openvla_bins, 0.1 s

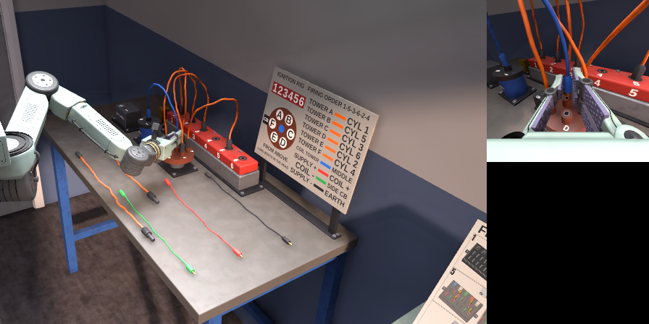R -230 -86 1696, 38 -34 86, 92 25 -31, 15. Base. Camera 909, 7 -87 -50

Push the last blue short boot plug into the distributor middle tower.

128 129 129 128 128 128 0 128 128 128
